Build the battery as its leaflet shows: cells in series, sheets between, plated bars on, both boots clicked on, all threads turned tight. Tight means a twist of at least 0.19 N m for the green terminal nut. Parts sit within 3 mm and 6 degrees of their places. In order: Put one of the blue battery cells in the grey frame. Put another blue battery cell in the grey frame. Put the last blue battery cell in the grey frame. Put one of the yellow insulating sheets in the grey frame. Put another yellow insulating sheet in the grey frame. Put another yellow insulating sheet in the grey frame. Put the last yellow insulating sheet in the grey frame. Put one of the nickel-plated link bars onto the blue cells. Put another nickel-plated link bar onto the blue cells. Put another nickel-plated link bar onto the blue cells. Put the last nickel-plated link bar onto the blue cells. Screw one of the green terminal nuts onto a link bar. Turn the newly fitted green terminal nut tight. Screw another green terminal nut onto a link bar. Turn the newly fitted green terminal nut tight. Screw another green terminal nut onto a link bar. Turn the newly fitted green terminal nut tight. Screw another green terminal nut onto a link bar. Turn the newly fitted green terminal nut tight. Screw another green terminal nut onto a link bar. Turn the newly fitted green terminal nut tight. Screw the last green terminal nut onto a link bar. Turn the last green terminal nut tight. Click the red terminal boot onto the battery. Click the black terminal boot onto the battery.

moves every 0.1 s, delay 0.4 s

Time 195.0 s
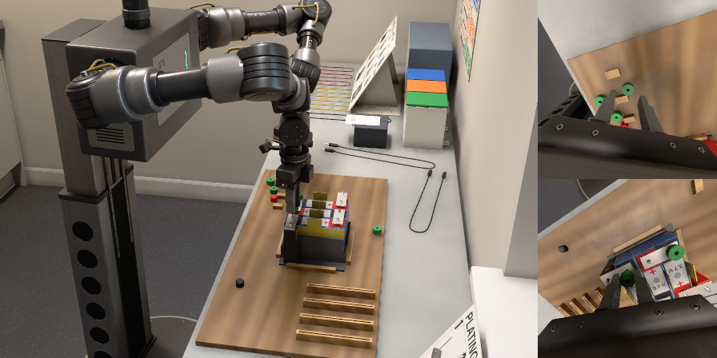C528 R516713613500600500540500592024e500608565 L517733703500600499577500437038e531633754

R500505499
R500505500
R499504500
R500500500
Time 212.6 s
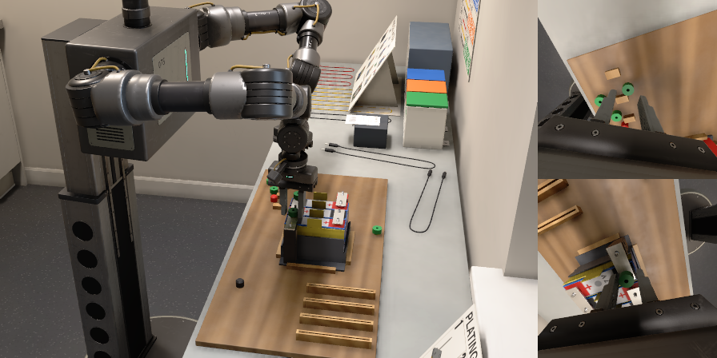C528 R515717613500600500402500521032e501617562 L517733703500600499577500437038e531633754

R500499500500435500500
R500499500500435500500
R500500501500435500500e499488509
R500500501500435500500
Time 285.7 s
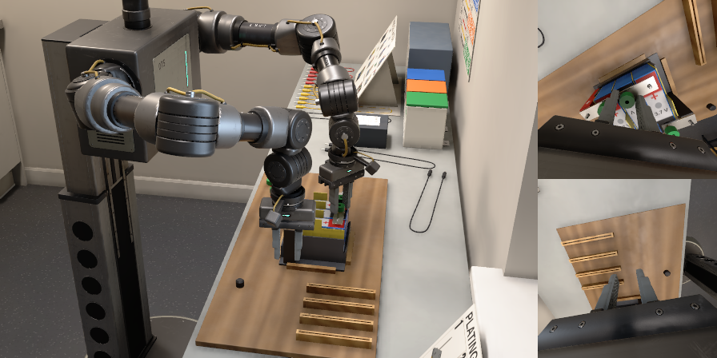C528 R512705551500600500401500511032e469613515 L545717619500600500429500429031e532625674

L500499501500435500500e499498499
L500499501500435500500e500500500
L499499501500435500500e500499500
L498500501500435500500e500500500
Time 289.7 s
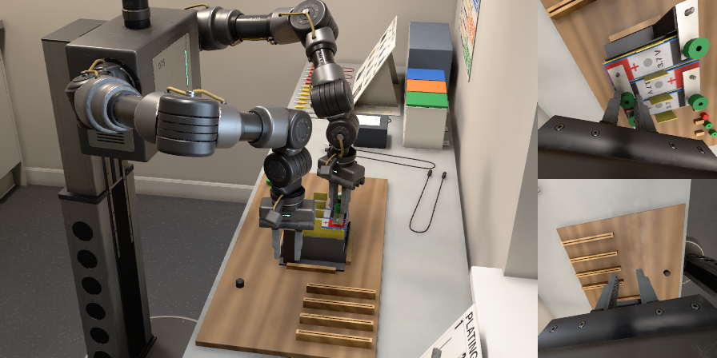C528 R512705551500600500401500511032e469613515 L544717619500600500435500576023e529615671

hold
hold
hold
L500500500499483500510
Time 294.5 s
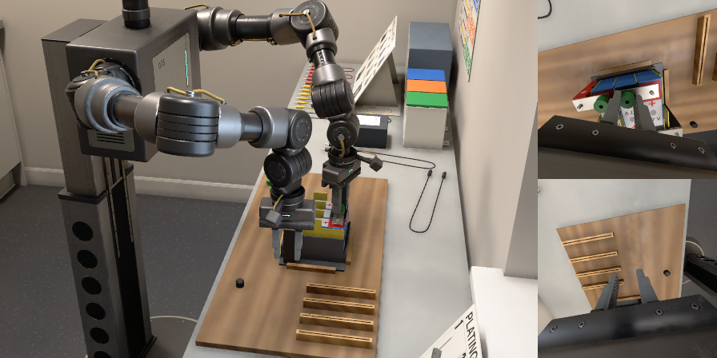C528 R512705551500600500401500511032e469613515 L545717619500600500435500424022e529616671

L499499500500531500500e501501502
L499499500500526500500
L499499500500523500500e501501502
L499499500500520500500
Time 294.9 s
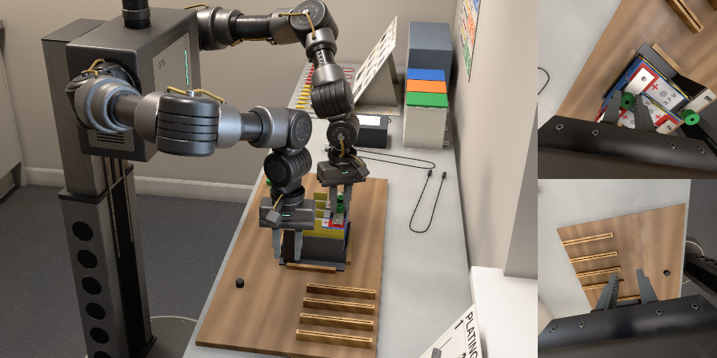C528 R512705551500600500401500511032e469613515 L545717619500600500402500479022e529616671

L499499500500518500500
L499499500500516500500
L499499500500514500500
L499499500500510500500
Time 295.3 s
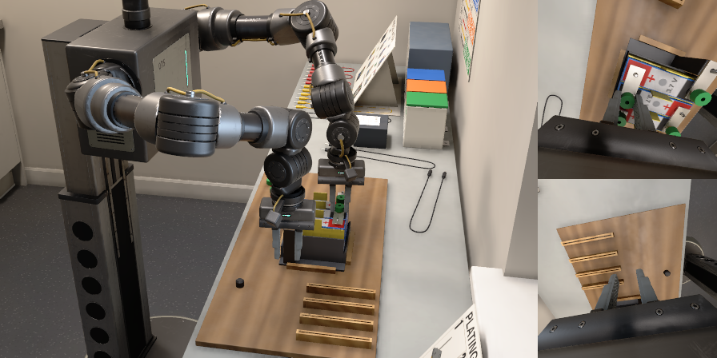C528 R512705551500600500401500511032e469613515 L544717619500600500401500511022e529616671

hold
hold
hold
hold
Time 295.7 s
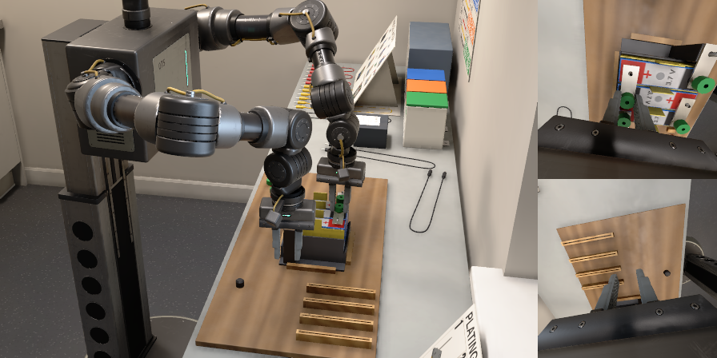C528 R512705551500600500401500511032e469613515 L544717619500600500404500528022e529615671

L500499500500502500510
L500499500500502500509
hold
hold
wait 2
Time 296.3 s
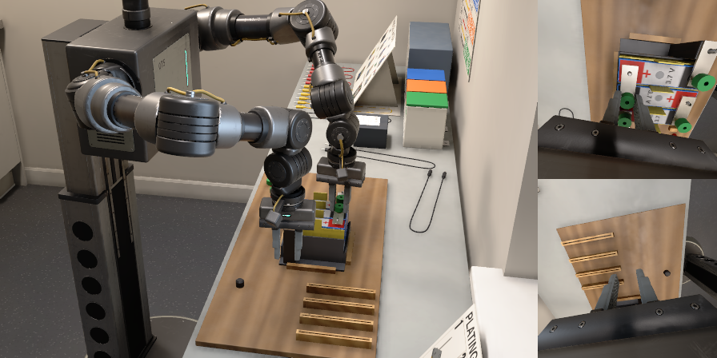C528 R512705551500600500401500511032e469613515 L544717619500600500405500530022e529615671

hold
hold
L499501501
hold
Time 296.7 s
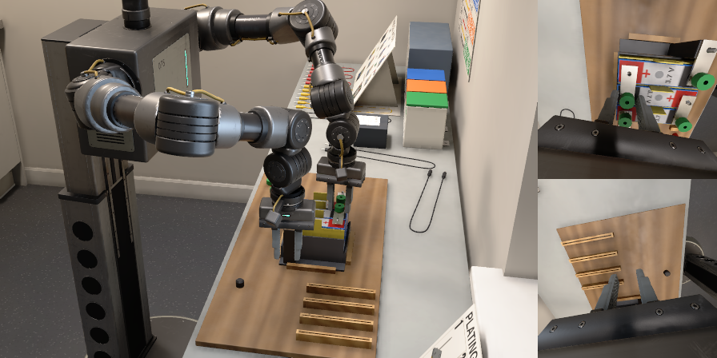C528 R512705551500600500401500511032e469613515 L544717618500600500405500531031e528615670

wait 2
L500495500
L500490501500498500500
L499483503500493500500
L497480507500485500507
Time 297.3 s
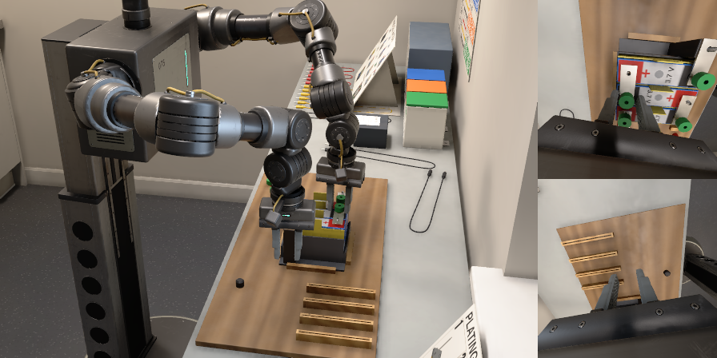C528 R512705551500600500401500511032e469613515 L544717619500600500405500532031e529615671

L493480513500473500500
L489484520500463500500
L485491528500454500500
L482498534500449500500
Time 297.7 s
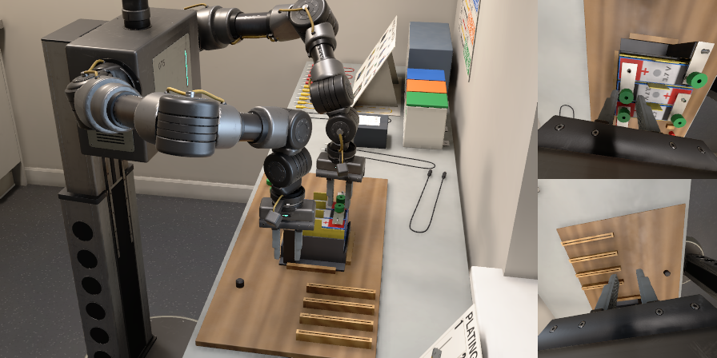C528 R512705551500600500401500511032e469613515 L544713619500600500403500526031e529613672

L479504538500446501500
L477508541500445501500
L476511543500445501500
L475513544500445500500
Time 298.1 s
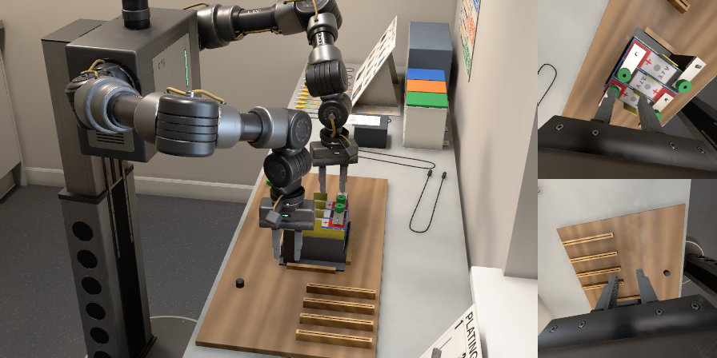C528 R511705551500600500401500511032e469613515 L539708627501600500403501476038e532610681

L475514545501445500500
L475515545501446501500e506515534
L475517546500445501500e504515534
L475517545500446501500
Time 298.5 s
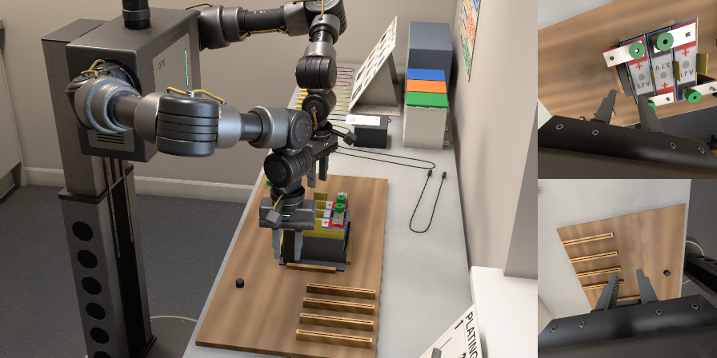C528 R512705551500600500401500511032e469613515 L530711643500600499444500417038e538616697

L475519545500445501500
L476518544500445500500
Re500501500 L476519543501445500500e499518528
L477519540500445501500e497517527
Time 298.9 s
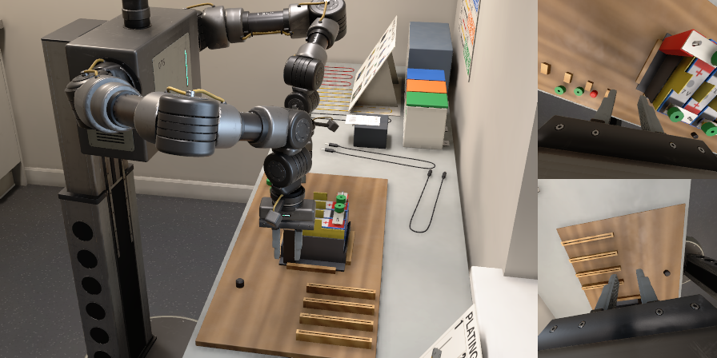C528 R512705551500600500401500511032e469613515 L521717660501600500513499401038e540622710

L480518535500447501500
L482518532500449501500
L487516525501457500500
L490514517501466500500
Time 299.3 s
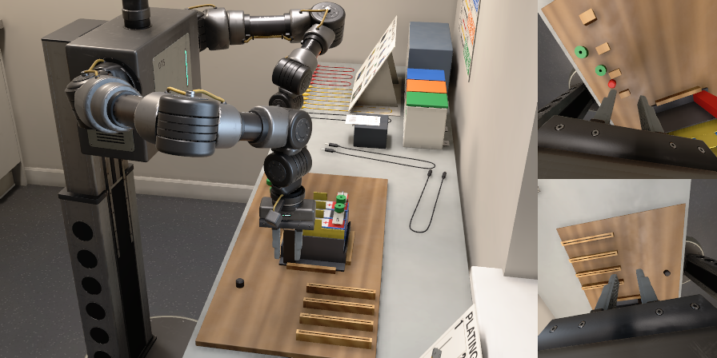C528 R512705552500600500401500511032e469613515 L511724677501600500576499435038e540630723

L495511509500477500500
L497508504500487500500
hold
hold
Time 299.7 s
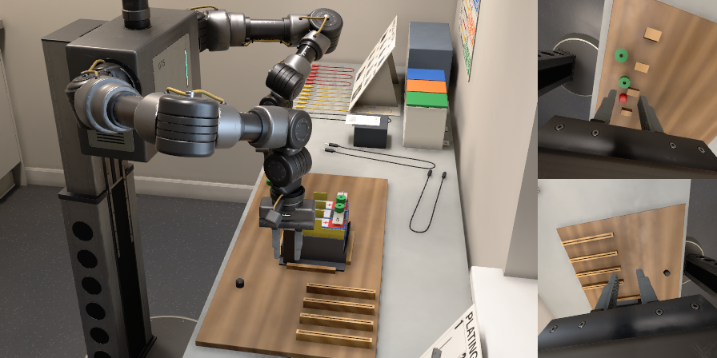C528 R511705552500600500401500511032e469614515 L505731688500600500600500493038e538637732

hold
L500506501
L499513501
L498522502
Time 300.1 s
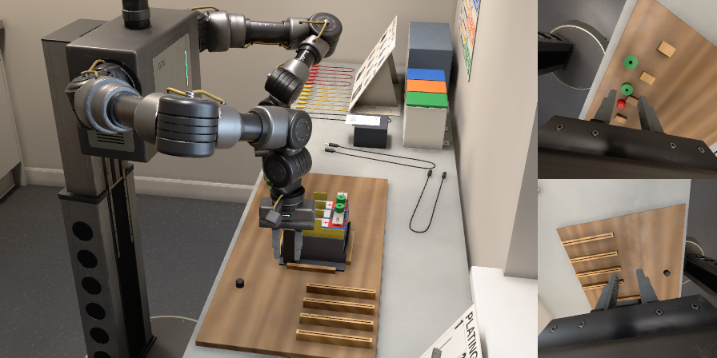C528 R512705551500600500401500511032e469614515 L504733690500600500600500509038e538640734

L499525502
L499522502
L500514500e498509501
L499506500
hold
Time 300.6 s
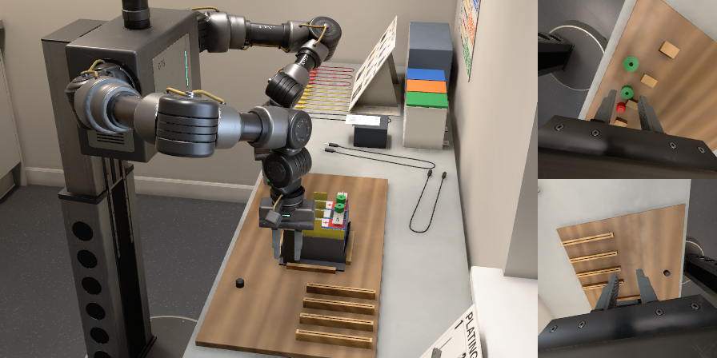C528 R511705551500600500401500511032e469614515 L503738690500600500600500509038e537644734

hold
L500500500
hold
L500500500500500500462
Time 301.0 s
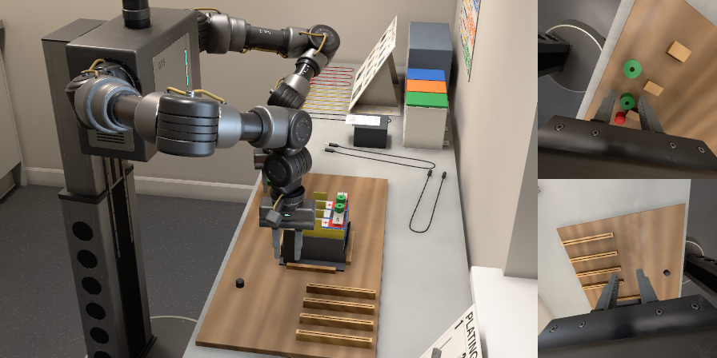C528 R512705552500600500401500511032e469613515 L503744691500600500600500509038e536649735

hold
hold
hold
hold
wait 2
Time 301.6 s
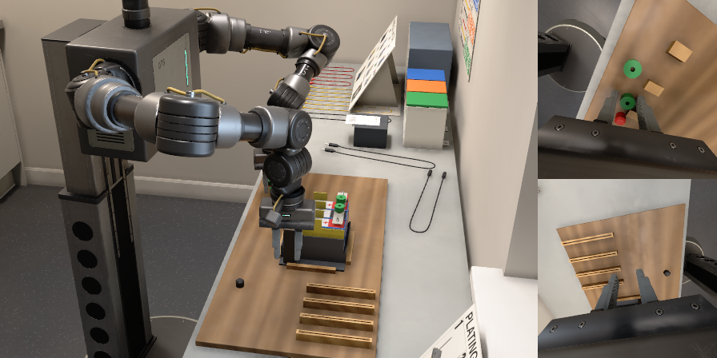C528 R511705551500600500401500511032e469613515 L503744691500600500600500509025e536649735

hold
L500496499
L501491498500499500500
L502482491500497500500
L503474483500494500500
L505464471500491500500
L507458461500489500500
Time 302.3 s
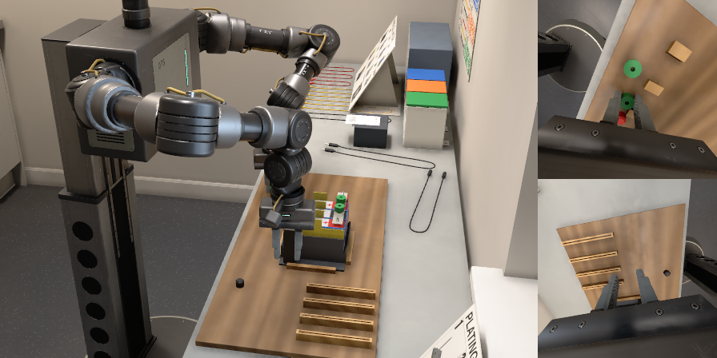C528 R512705551500600500401500511032e469613515 L503743691500600500600500509022e536649735

L510455449500487501500e505453451
L511456442500485501500e500444445
L513458436500485500500e494446442
L513462434500485500500e491457448
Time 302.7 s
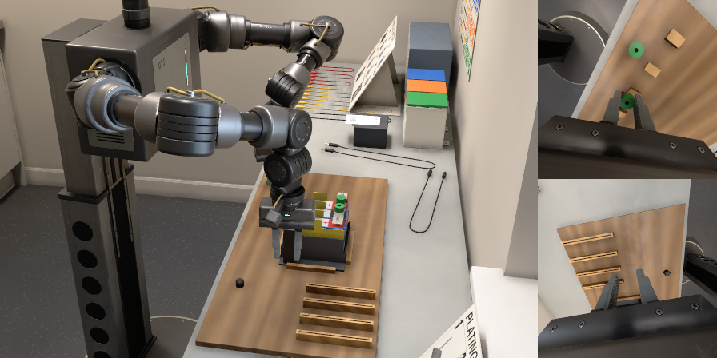C528 R512705552500600500401500511032e469613515 L505732683500600500598500518022e539641728

L513468431500484500500
L513475432500484500500
L512487437499484500500
L511498445499485500500
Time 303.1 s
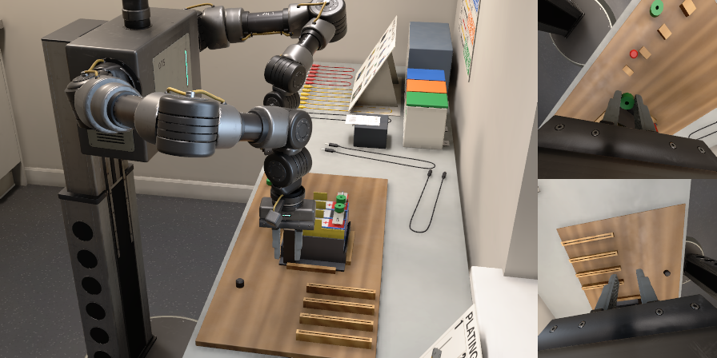C528 R512705551500600500401500511032e469613515 L510716660500600500593500537022e540621708

L508509459499488500500
L506513471499491499500
L504514485499495499500
L502510494
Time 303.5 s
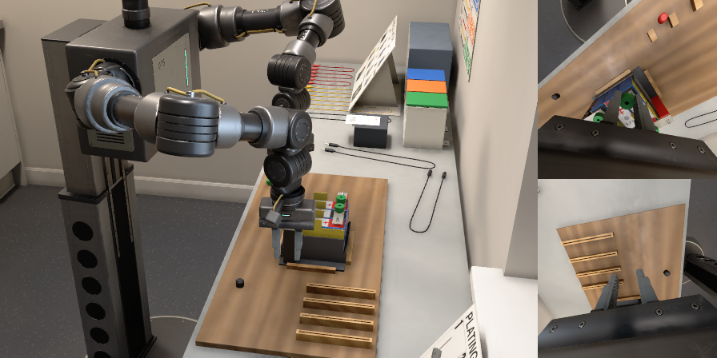C528 R511705551500600500401500511032e469613515 L515708635500600500583500556022e535613688

L500506499500499500500
hold
hold
hold
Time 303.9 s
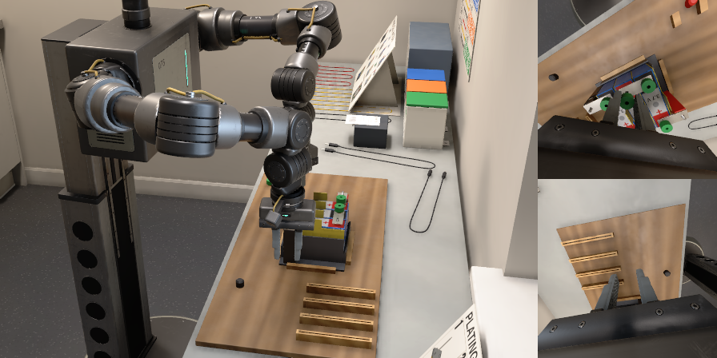C528 R511705551500600500401500511032e469613515 L517712625500600500576500564022e533618678

hold
hold
L500501501
L500503501e499497499
L500504501e500500500
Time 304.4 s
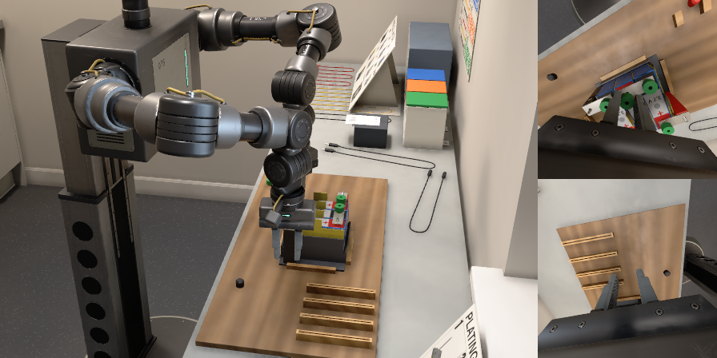C528 R511705551500600500401500511032e469613515 L517713624500600500576500565022e533619678

L500505500e500502499
L500506500
L500506500
L500505500
L500504500
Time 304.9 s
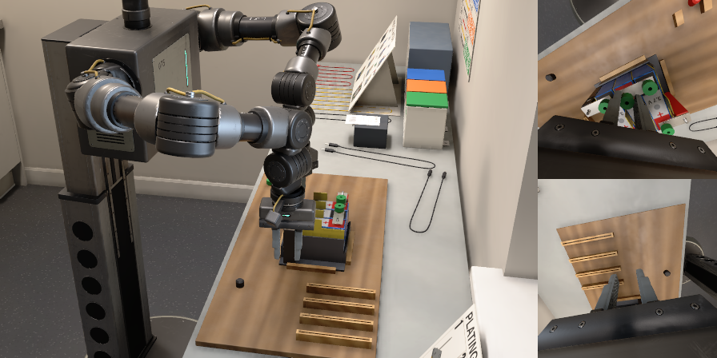C528 R511705551500600500401500511032e469614515 L517714625500600500576500565022e532619678

L500500500
hold
hold
hold
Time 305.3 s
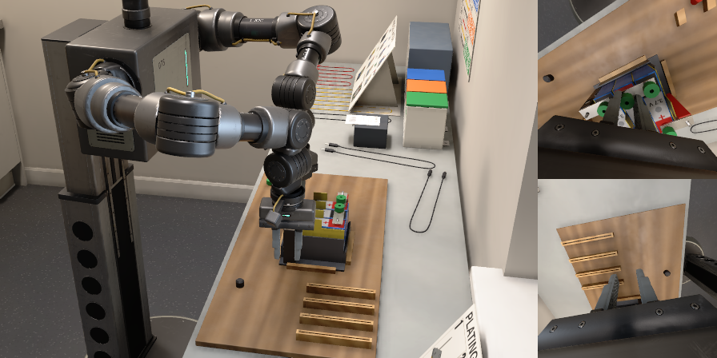C528 R511705551500600500401500511032e469613515 L517716625500600500576500565022e533620677

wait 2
L500500501500518500500
L501500501499536500500
L501500501499552500500
L502500501500559500500e496486496
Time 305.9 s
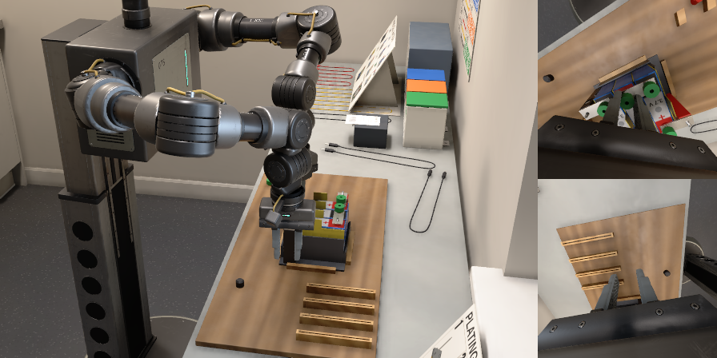C528 R511705551500600500401500511032e469613515 L517716625500600500576500565022e533621677

L502500500500563500500
L502500500500563500500
L501500500500563500500e495486495
L501500499500563500500
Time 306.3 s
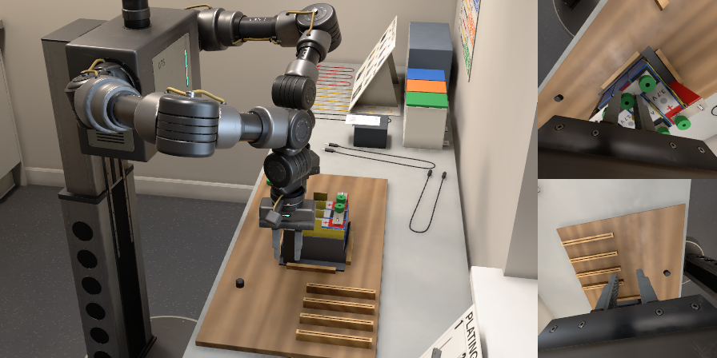C528 R511705551500600500401500511032e469613515 L517716625500600500595500531022e532619677

L501500499500563500500
L501500499500563500500e493486493
L500500499500564500500
L500500499500563500500
